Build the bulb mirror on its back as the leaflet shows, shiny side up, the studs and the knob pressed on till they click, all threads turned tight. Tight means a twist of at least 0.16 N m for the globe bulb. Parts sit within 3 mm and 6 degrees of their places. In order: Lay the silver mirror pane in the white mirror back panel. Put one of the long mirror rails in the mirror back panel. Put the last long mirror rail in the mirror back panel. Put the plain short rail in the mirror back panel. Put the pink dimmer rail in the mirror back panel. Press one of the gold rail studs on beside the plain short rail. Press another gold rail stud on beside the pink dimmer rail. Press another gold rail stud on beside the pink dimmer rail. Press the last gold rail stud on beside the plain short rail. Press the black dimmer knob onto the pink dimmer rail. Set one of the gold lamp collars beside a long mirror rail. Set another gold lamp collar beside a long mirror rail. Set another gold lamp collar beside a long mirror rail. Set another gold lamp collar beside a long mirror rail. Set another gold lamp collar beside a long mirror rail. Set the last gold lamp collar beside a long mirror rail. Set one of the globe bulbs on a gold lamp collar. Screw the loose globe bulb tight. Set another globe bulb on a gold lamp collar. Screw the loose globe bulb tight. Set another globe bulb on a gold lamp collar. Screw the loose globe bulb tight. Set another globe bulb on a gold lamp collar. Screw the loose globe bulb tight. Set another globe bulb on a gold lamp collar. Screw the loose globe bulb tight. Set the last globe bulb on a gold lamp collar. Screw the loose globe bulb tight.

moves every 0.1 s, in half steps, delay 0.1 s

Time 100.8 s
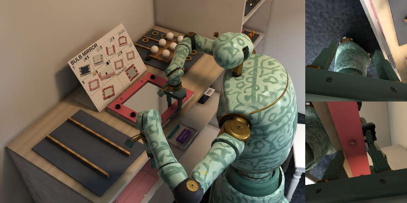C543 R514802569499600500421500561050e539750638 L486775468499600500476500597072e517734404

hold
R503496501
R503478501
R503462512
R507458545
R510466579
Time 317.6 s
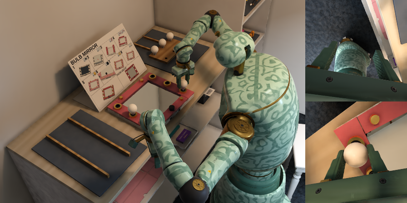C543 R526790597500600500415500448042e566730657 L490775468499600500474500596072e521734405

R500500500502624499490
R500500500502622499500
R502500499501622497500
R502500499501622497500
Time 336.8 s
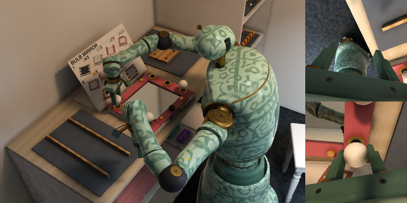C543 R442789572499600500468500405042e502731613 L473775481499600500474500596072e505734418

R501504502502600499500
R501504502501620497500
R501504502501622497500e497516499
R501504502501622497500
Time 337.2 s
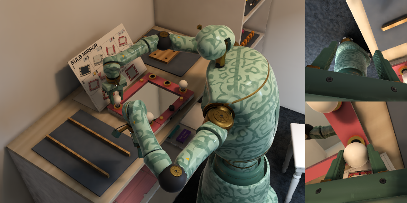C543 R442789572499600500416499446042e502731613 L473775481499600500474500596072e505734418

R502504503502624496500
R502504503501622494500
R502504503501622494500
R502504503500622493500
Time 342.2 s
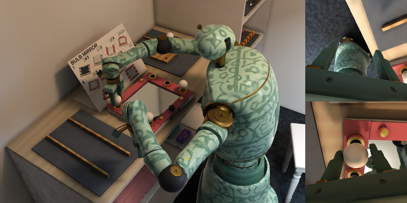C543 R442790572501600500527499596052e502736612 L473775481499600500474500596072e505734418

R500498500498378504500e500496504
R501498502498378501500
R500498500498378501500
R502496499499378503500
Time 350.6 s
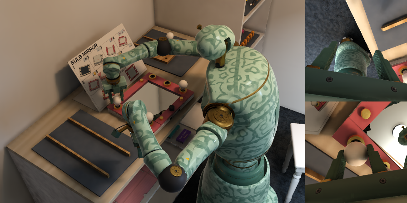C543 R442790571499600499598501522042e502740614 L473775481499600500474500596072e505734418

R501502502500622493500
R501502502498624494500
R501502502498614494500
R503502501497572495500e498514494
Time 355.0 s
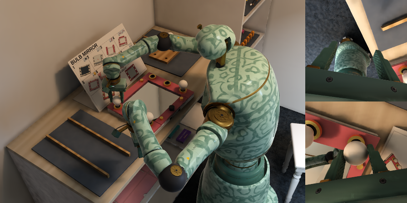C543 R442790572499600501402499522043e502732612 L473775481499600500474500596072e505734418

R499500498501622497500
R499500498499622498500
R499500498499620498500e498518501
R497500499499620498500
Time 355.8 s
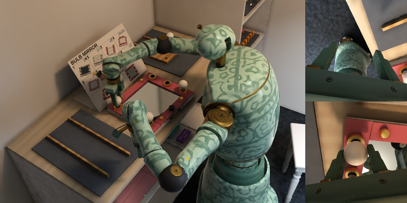C543 R443790571501600500541500591043e502737613 L473775481499600500473500596072e505734418

R498500501503620498500
R499500503503620498500
R499500503502620496500e502520499
R500500504502622496500
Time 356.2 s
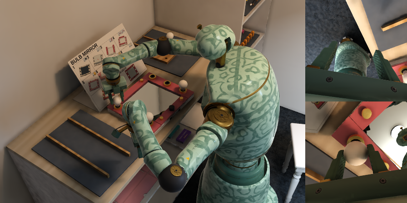C543 R442790571500600499597500526043e502739613 L473775481499600500474500596072e505734418

R500502504502614496500
R502500503501574497500
hold
hold
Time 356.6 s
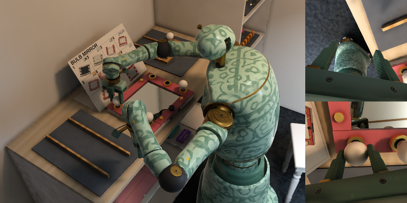C543 R442790571500600499589500454043e502742613 L473775481499600500474500596072e505734418

R500500500502504499505
hold
R500500500500502500500
R500500500500502500517
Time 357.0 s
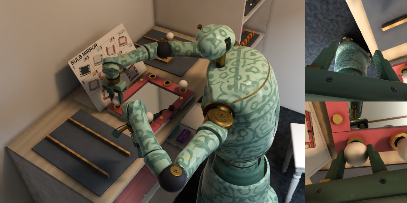C543 R442790572500600500588500452042e502742613 L473775481499600500474500596072e505734418

hold
hold
hold
hold
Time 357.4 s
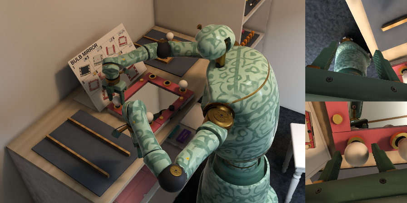C543 R442790572500600500587500451059e502742612 L473775481499600500474500596072e505734418

hold
R503496501
R503480501
R502462503498498501500
R509448518498494501500
R518444540500488500500
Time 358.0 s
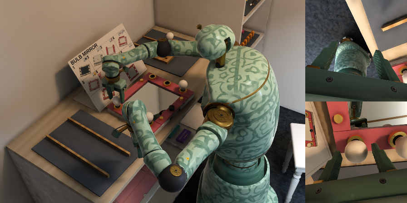C543 R442787572500600499587500451059e502740613 L473775481499600500474500596072e505734418

R531460572500474500500
R545484597500462500500
R550500610500454500500
R553502613500446500500
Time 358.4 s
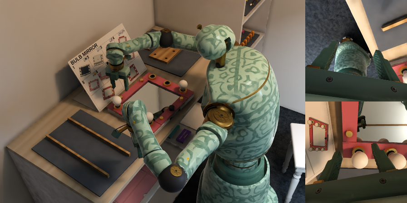C543 R448779586499600499595500467059e507735628 L473775481499600500474500596072e505734418

R553502611500440500500
R553502611500436500500
R553504613500434500500
R553504613500430500500
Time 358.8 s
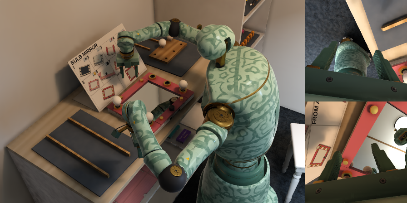C543 R459779610499600499600501510059e520734649 L473775481499600500474500596072e505734418

R553504613500426500500
R552504612500426500500
R552502612500426500500
R552502612501426502500
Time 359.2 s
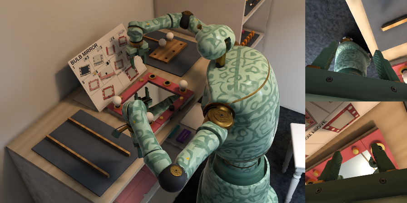C543 R470781634500600499581501559059e536732664 L473775481499600500474500596072e505734418

R552502612501426502500
R552504612501426502500
R552504612503430501500
R552502612503432501500
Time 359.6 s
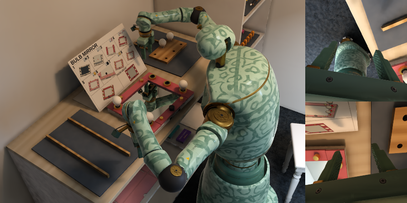C543 R480782658500600499538501593059e552732672 L473775481499600500474500596072e505734418

R552502612500436500500
R552504609500440500500
R550504606501446502500
R547502601503452501500
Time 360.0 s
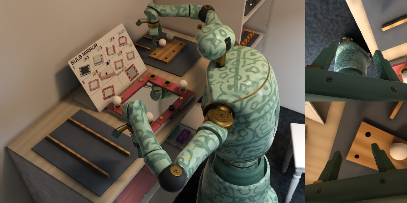C543 R491782682500600499492501600059e563732675 L473775481499600500474500596072e505734418

R538500583503466501500
R528500560502478499500
R519500542502484499500
R513500528500490500500
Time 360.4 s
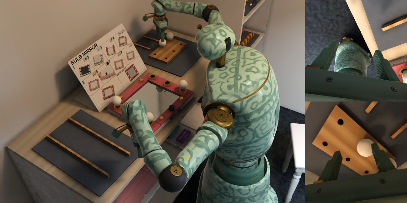C543 R499783700500600500465500594059e567733676 L473775481499600500474500596072e505734418

R509500518501494502500
R508500516
R505498508502498499500
hold
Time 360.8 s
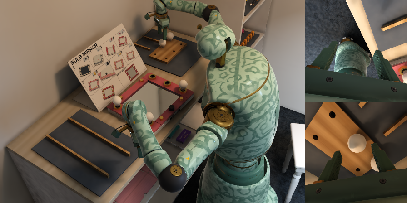C543 R501783705500600500460500592059e568733676 L473775481499600500474500596072e505734418

hold
hold
R500514500
R499528498498500501500
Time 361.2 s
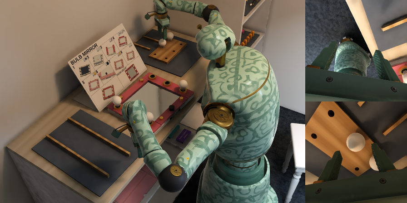C543 R502783705501600501460500591059e568733676 L473775481499600500474500596072e505734418

R500540500
R502544499
R502542499501500502500
R502534499
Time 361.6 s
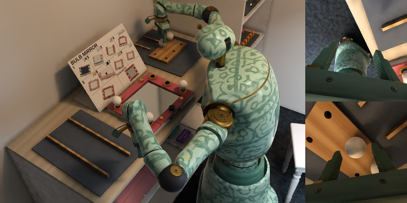C543 R501791705500600500459500591059e568736676 L473775481499600500474500596072e505734418

R502524499
R500514500
R500506500
hold
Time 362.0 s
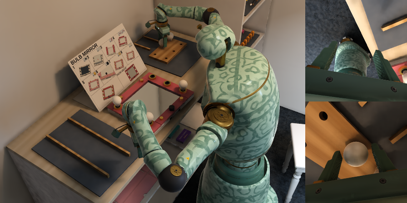C543 R501797705500600500459500591059e568738676 L473775481499600500474500596072e505734418

hold
R502498499500500500460
R502498499500500500460
R500498500500500500460
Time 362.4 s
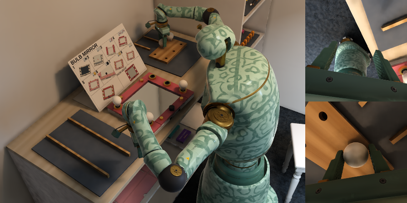C543 R501797705500600500459500591043e568738676 L473775481499600500474500596072e505734418

R500498500500500500490
R500500500500500500490
R503500501500500500490
R503496501
R502480499
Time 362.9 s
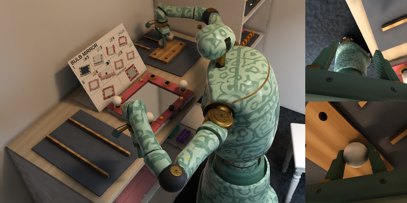C543 R501797705500600500459500591042e568738676 L473775481499600500474500596072e505734418

R500462496500498500500
R494446475500486500500
R486442452500470500500
R478458424500442500500
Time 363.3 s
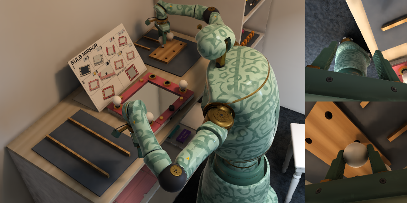C543 R501790703499600500456500590042e569736676 L473775481499600500474500596072e505734418

R471480402500418500500
R470494400500404500500
R474496406497400499500e483486496
R475496412497400499500e478484495
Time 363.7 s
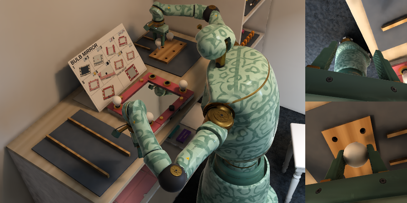C543 R495785684500600501416499554042e568733676 L473775481499600500474500596072e505734418

R476496413498400501500e472486494
R477498415498400501500e470490493
R476496416498400501500e466486491
R476498413498402501500e459486488
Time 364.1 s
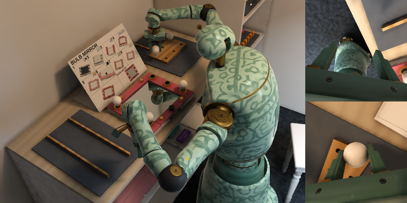C543 R490784666500600500402500482042e562730675 L473775481499600500474500596072e505734418

R474496410500402500500e457480484
R474496406500406500500
R475498407498416501500
R479500421498436501500
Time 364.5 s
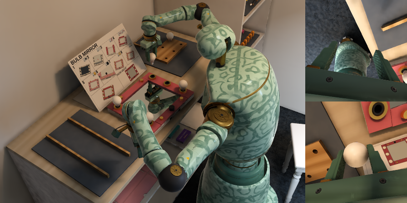C543 R485784647501600501438501421042e553726671 L473775481499600500474500596072e505734418

R484498441498458501500
R491498463498476501500
R495500482498490501500
R497502492
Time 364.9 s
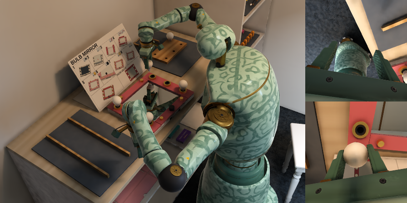C543 R482784633500600500470500405042e545725667 L473775481499600500474500596072e505734418

R499500498500500500500
hold
hold
hold
R514502491
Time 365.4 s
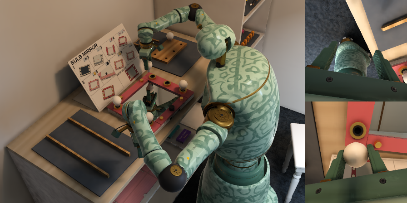C543 R481784632500600500471500404042e544725667 L473775481499600500474500596072e505734418

R524506482
R527510478
R522514482
R512518490500500500500
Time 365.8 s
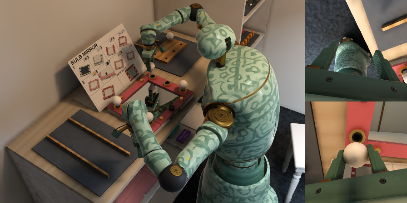C543 R485785629500600500471500404042e546726668 L473775481499600500474500596072e505734418

R505518497
R503516501
R501512502
R501506502
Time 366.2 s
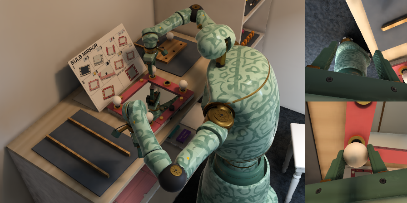C543 R486789628500600499471499404042e546727669 L473775481499600500474500596072e505734418

hold
hold
R501504502502550499500
R501504502502600499500
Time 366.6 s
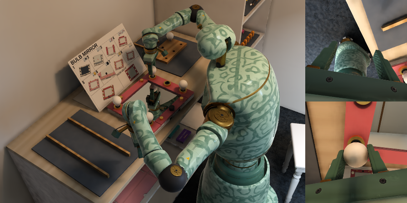C543 R486790628500600500467500406042e546728669 L473775481499600500474500596072e505734418

R502504503502620499500
R502504503502620499500
R502504503501622497500
R501504502501624497500
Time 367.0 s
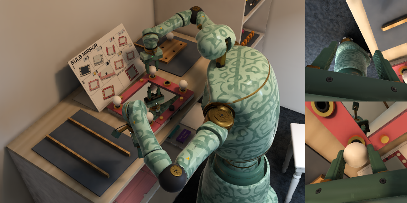C543 R486790628499600500407499464042e547730669 L473775481499600500474500596072e505734418

R501504502502622496500
R502504503501622494500
R502504503500624496500
R502504503500624496500e494510499
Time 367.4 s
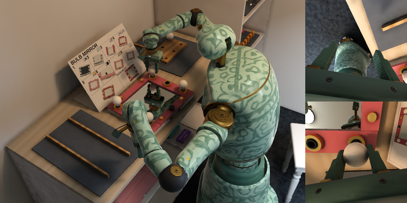C543 R486790628498600500413498550042e547734670 L473775481499600500474500596072e505734418

R501504502498624494500
R501504502497624495500
R501504502498624497500
R501504502496624498500
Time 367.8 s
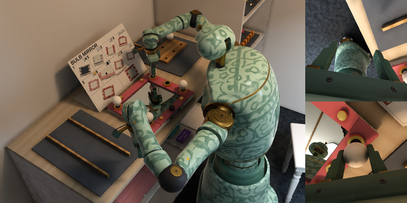C543 R487790628499600501486499599042e546736670 L473775481499600500474500596072e505734418

R501504502496622498500
R501504502497622499500
R501504502497622499500
R502504503499624498500
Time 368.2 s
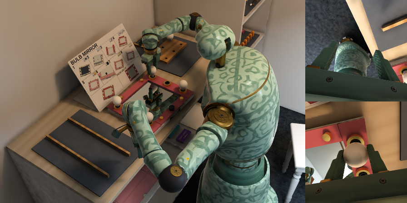C543 R486790628500600501569499573042e545740670 L473775481499600500473500596072e505734418

R502504503500622500500
R502504503500622500500
R502504503502622499500
R502504503502624499500
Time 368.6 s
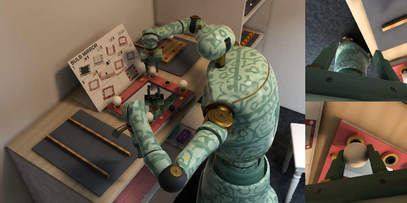C543 R486790628500600500600500492042e545744670 L473775481499600500473500596072e505734418

R502504503501624497500
R502504503501616497500
R502504503501572497500e500506500
R504504502499528498500
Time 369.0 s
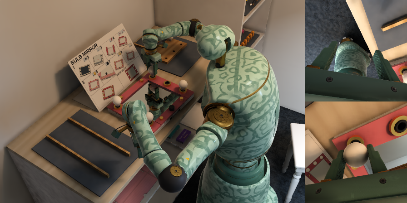C543 R486790628499600500561501421042e545749669 L473775481499600500474500596072e505734418

hold
hold
R501500502500500500500
hold
hold
hold
R500498500
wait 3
R503500501500498500510
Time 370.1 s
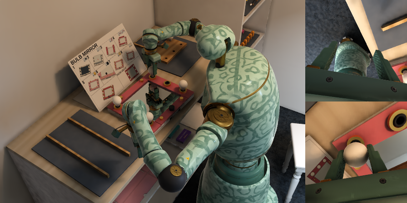C543 R486790628499600500557501418042e545748669 L473775481499600500474500596072e505734418

R504500502499484498500
R504502502499464498500
R501502502500428500500
R502500499500396500500
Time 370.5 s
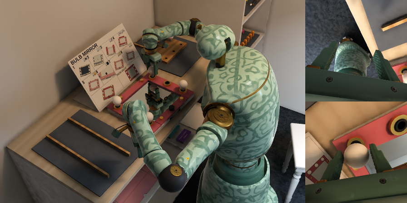C543 R486790628500600500567500426052e545748669 L473775481499600500474500596072e505734418

R502498499498382501500
R502498499498380501500
R501498502499380503500
R500498500499380503500
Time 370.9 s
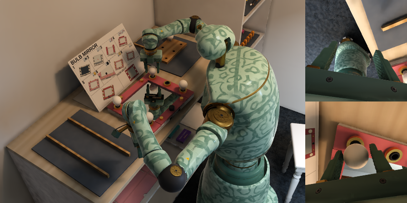C543 R486790628500600500600500498052e545744670 L473775481499600500474500596072e505734418

R500498500498378501500
R502498499498378501500
R502498499499378503500
R501498502499380503500
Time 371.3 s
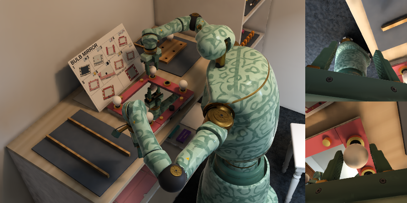C543 R486790628501600499563500577052e546740670 L473775481499600500474500596072e505734418

R501498502498380501500
R500498500500378500500
R502498499499380503500
R502498499498380501500
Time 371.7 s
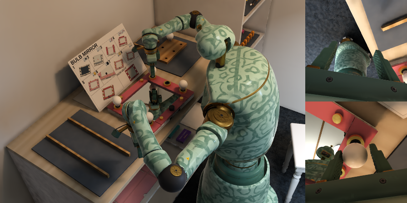C543 R486790628501600500479500598052e546737670 L473775481499600500474500596072e505734418

R500498500498380501500
R500498500499380503500
R500498500499378503500e501478497
R502498499500378500500
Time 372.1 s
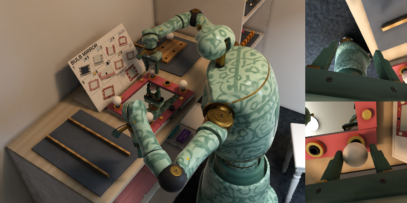C543 R486790628500600500411500545052e546734669 L473775481499600500474500596072e505734418

R500498500500378500500
R500498500498388501500
R502498499500428500500
R502498499500474500500
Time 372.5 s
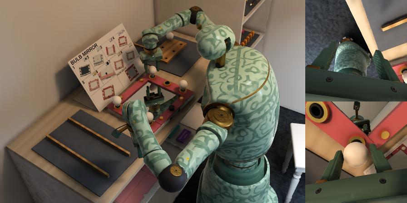C543 R486790628500600500408500460052e546730669 L473775481499600500474500596072e505734418

R500500500500496500500
R501500502
R503500501500504500460
R502498499500518500460
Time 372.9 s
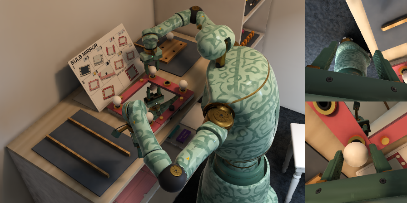C543 R486790628500600500414500449052e546730669 L473775481499600500474500596072e505734418

R502498499500538500460
R502498499500572500490
R502500499502604499490
R502500499502618499490
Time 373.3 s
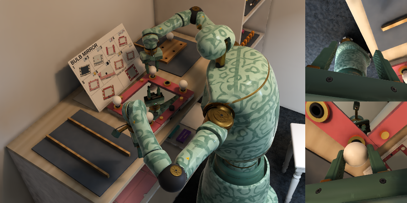C543 R486790628500600500403500477042e546731669 L473775481499600500474500596072e505734418

R502500499501620497500
R500500500499622498500
R500500500499622498500
R500500500501622497500
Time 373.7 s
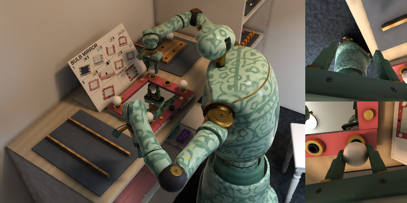C543 R487790628500600500420499560042e546734670 L473775481499600500474500596072e505734418

R500500500499622498500
R498500501499622498500
R498500501499620498500
R498500501499622498500e501510502
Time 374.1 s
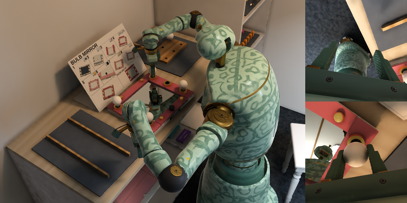C543 R487790628500600501497499600042e546738670 L473775481499600500474500596072e505734418

R499500503499622498500
R499500503500622500500
R499500503502622499500
R499500503502622499500
